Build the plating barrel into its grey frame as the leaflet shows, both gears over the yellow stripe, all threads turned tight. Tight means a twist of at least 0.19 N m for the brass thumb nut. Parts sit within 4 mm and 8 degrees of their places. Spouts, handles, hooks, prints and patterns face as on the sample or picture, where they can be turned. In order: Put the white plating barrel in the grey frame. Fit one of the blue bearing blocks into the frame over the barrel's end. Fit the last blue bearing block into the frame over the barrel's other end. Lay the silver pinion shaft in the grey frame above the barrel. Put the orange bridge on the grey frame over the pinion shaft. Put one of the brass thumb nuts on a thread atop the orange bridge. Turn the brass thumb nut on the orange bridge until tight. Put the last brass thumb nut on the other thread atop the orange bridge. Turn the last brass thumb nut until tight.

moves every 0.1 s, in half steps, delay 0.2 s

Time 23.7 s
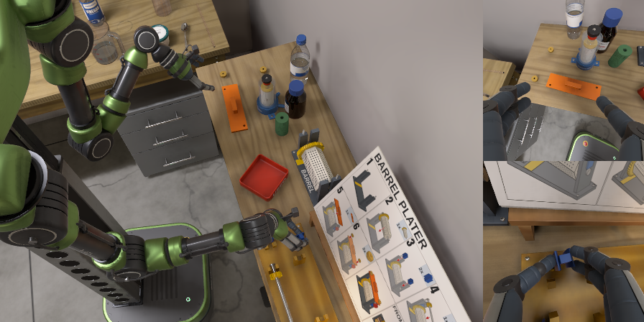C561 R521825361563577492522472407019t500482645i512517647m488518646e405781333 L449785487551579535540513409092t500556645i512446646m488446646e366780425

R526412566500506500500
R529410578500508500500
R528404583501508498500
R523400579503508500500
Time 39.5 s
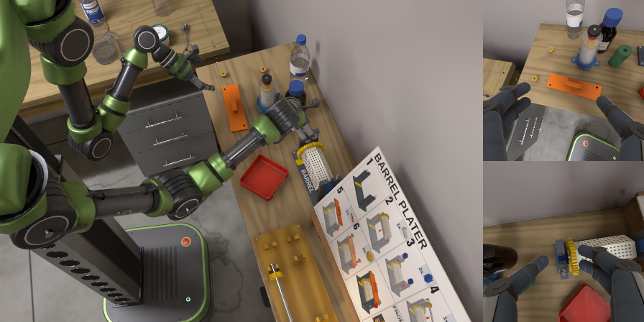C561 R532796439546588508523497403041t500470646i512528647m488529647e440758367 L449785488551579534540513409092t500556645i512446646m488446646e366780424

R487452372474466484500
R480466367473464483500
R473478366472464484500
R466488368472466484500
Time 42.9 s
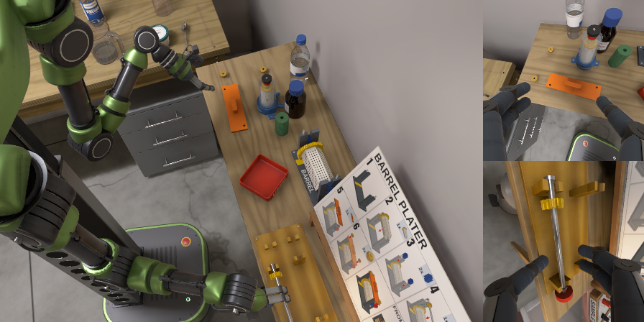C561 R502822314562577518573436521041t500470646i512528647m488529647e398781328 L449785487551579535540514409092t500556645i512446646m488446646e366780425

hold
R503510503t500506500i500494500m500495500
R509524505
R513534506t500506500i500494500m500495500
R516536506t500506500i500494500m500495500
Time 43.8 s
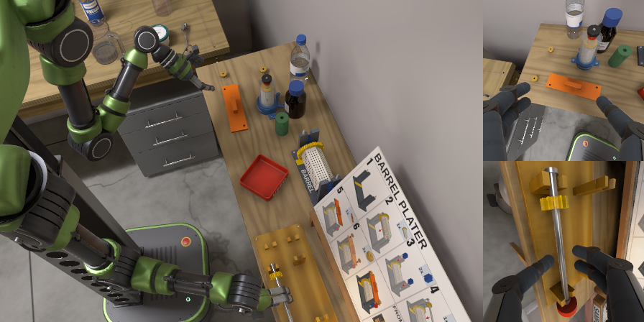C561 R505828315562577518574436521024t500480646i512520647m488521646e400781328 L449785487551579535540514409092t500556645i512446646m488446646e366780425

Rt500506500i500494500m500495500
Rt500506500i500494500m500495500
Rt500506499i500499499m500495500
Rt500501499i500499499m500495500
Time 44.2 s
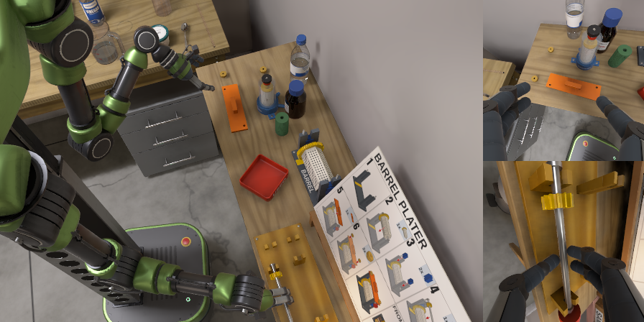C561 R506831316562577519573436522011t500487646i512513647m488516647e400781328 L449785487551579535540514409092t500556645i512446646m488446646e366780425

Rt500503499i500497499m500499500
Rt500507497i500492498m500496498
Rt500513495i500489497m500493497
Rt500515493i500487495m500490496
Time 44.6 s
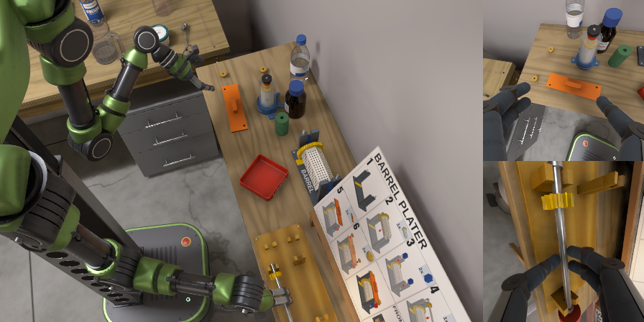C561 R506831316562577519573436522008t500488646i512513647m488513647e400781328 L449785487551579535540514409092t500556645i512446646m488446646e366780425

Rm500491496
hold
hold
R500474500
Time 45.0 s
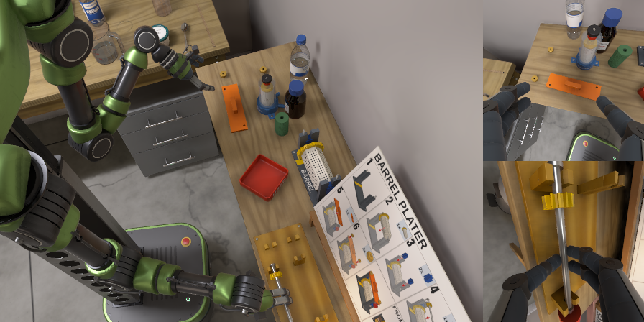C561 R506831316561577519573436522005t500490646i512512647m488512646e400781328 L449785487551579535540514409092t500556645i512446646m488446646e366780425

R499452504
R502432520
R504428542500502497500
R510434573501502496500
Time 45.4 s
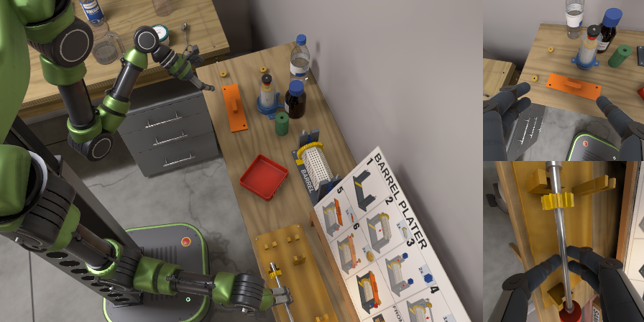C561 R506827316562577519573436522005t500490645i512512647m488512646e401781328 L449785487551579535540514410092t500556645i512446646m488446646e366780425

R512444601501502493500
R514450618502502491500
R513452625503502490500
R513452625505504491500
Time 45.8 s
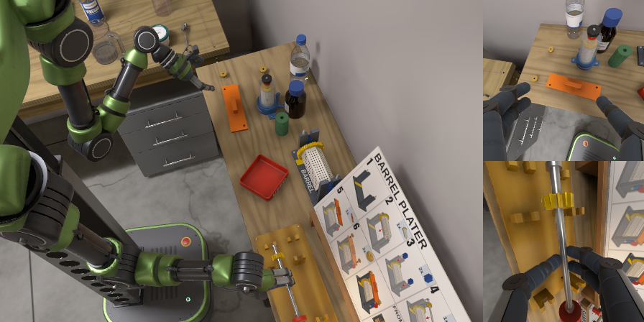C561 R508816328564575518572434521005t500490645i512512647m488512646e401781329 L449785487551579535540514410092t500556645i512446646m488446646e366780425

R513450625505504491500
R514448624505504488500
R514446624505504488500
R513444622505504488500
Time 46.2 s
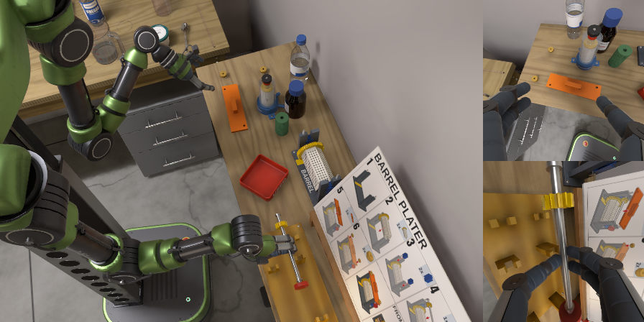C561 R511809349568571517569430518005t500490645i512512647m488512646e403781332 L449785487551579535540514410092t500556645i512446646m488446646e366780425

R512444624506506489500
R513442622507506488500
R511442621507506488500
R517442621506506489500
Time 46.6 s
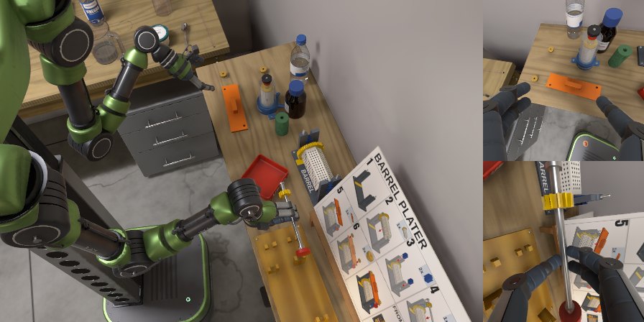C561 R514799370573566517565425514005t500490645i512512647m488512646e407780336 L449785487551579535540514410092t500556645i512446646m488446646e366780425

R521446622505504491500
R531456622503502497500
R541470620502500501500
R557488612498496509500
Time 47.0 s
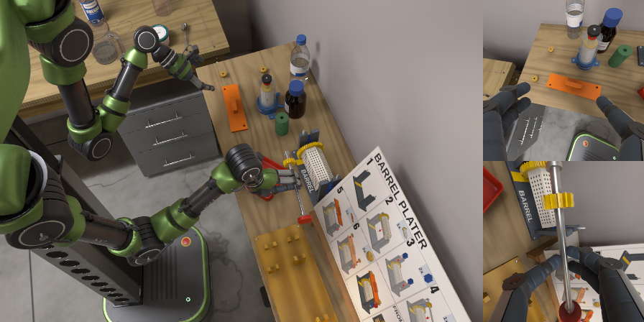C561 R517790390577561516561421509005t500490645i512512647m488512646e415777344 L449785488551579535540514410092t500556645i512446646m488446646e366780424

R571506603494490516500
R582528586491486524500
R584544565489484529500
R566554539491486526500
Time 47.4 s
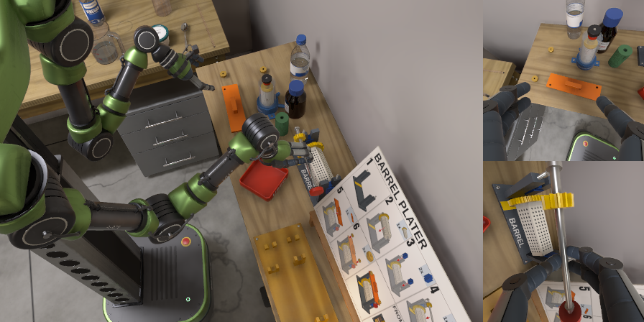C561 R527789410573566517565425513005t500490645i512512647m488512646e428770356 L449785488551579535540513410092t500556645i512446646m488446646e366780424

R540552518493490518500
R516536503498494509500
R503518497
hold
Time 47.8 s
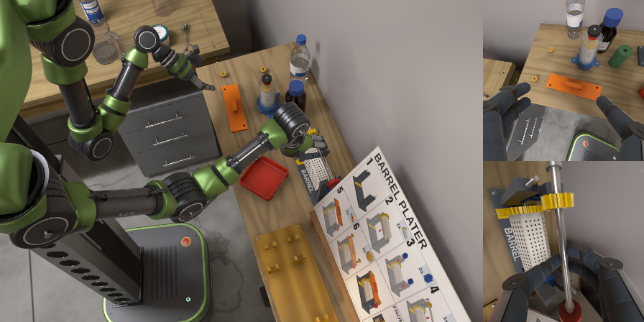C561 R538798417562576517573435521005t500490645i512512647m488512646e443757365 L449786488551579534540513409092t500556645i512446646m488446646e366780424

Rt500513495m500490496
hold
hold
hold
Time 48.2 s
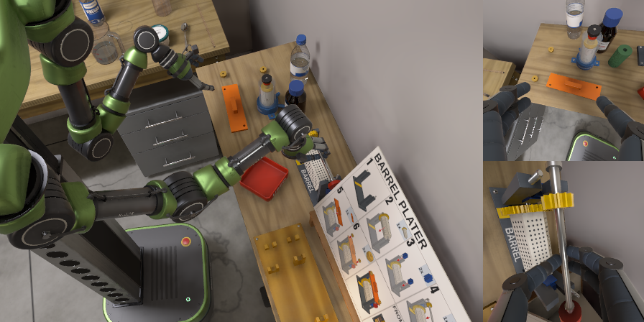C561 R538800417562577518573436522005t500490646i512512647m488512646e444756365 L449785488551579534540513409092t500556645i512446646m488446646e366780424

hold
R497496495
hold
hold
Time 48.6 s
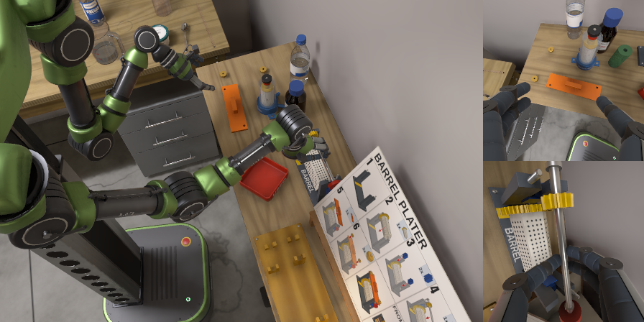C561 R538800417562577518574436522005t500490646i512512647m488512646e444756365 L449785488551579534540513409092t500556645i512446646m488446646e366780424

hold
R498498499
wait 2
R496506499
R496516499
R496524499500502500500
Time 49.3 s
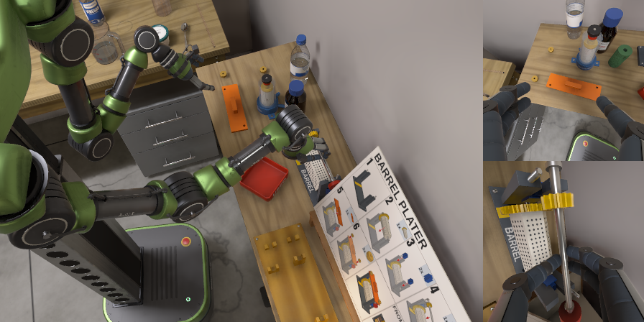C561 R538800417562577518574436522005t500490646i512512647m488512646e444756365 L449785488551579534540513409092t500556645i512446646m488446646e366780424

R498526499
R498524499
R497524497
R497524497
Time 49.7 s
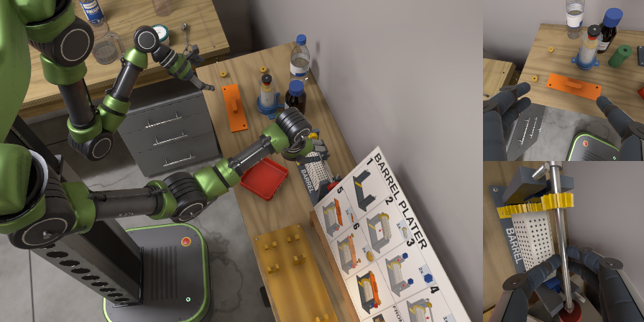C561 R538803417562577518574436521005t500490646i512512647m488512646e444756365 L449785488551579534540513409092t500556645i512446646m488446646e366780424

R497524497
hold
R497506497
hold
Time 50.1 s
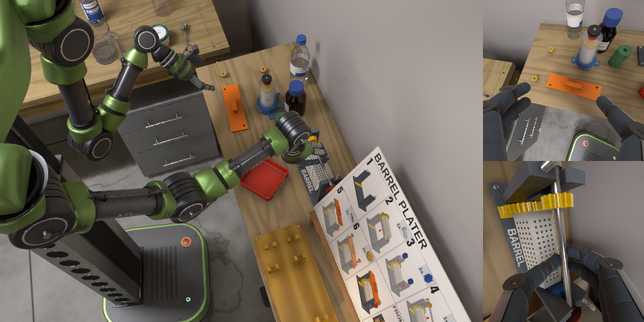C561 R538808417562577518574436521005t500489646i512512647m488512646e443757364 L449785488551579534540513409092t500556645i512446646m488446646e366780424

hold
hold
R498498499t500507497i500494497m500495498 L509520502497504500500
Rt500501500i500499500m500499500 L522544505494508501500
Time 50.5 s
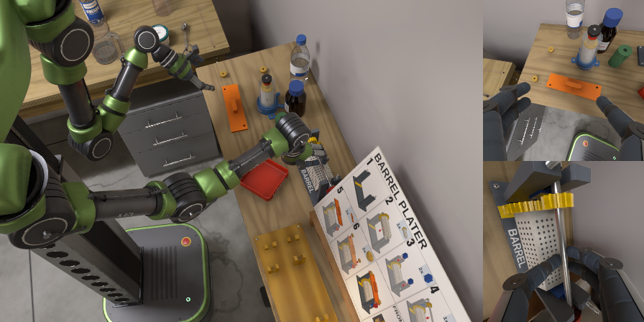C561 R538809417562577518574436521005t500490646i512512647m488512646e443757364 L449785488551579534540513409092t500556645i512446646m488446646e366780424

Rt500498500i500501500m500502500 L536576509492512501500
R495496496t500497500i500503500m500503500 L545594511489516501500
R481478492t500497500i500504500m500504500 L551608514487518503500
R464458483t500491500i500507500m500507500 L554612513487520503500
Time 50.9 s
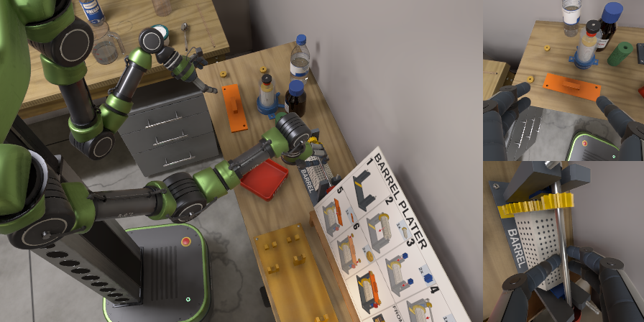C561 R538809417562577518574436521008t500488646i512513648m488513647e443757364 L452792488552580531537511408092t500556645i512446646m488446646e367780426

R452442458501500496500t500493499i500505499m500504500 L554610513487518503500
R445444426503500490500 L551604514489518501500
R452456392503500484500 L542586512490514502500
R461474372504500483500 L533566507493512502500
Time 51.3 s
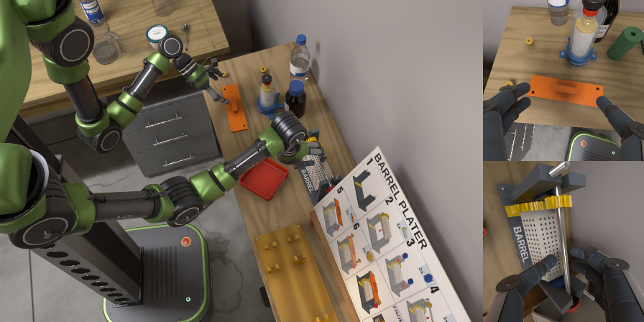C561 R534804415562576518573435521021t500481646i512519647m488519647e440761362 L462810491553582519527505404092t500556645i512446646m488446646e372781433

R480502361503500484500 L519538502
R497526360503500487500 L508518499
R508542361502502494500
R513546362499502502500
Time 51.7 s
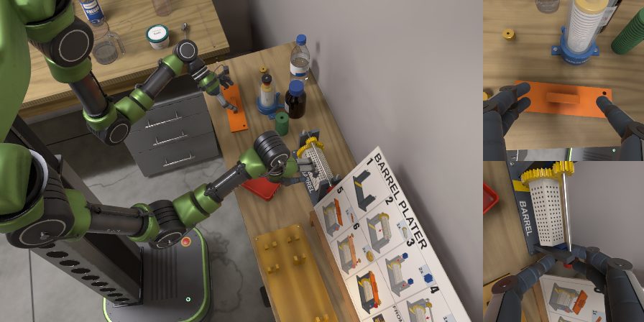C561 R528798396568570520567429520023t500479645i512520646m488519647e427771350 L468823493554584511519500402092t500556645i512446646m488446646e378782439

R507542363497500510500
R503532368496500515500
R498522384496500517500
R496512408497502516500
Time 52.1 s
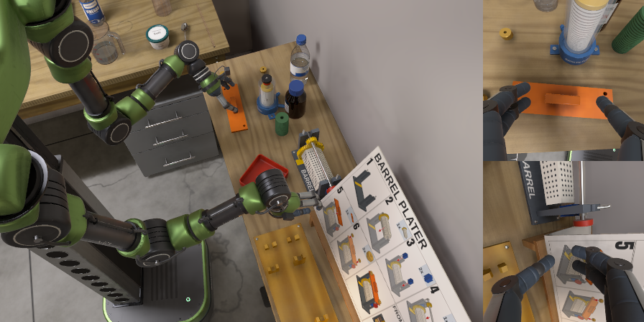C561 R529805373569570520567428519023t500479645i512520646m488519647e423775341 L468824493554584511519500402092t500556645i512446646m488446646e378782439

R495506444
R496502473498500506500
hold
hold
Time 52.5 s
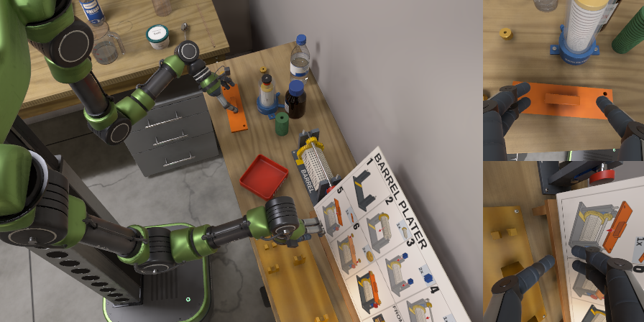C561 R529809356563576519573435520023t500479645i512520646m488519647e424775336 L468824492553584511519500402092t500556645i512446646m488446646e378782439

hold
hold
hold
L498512499t500495500i500506500m500506500
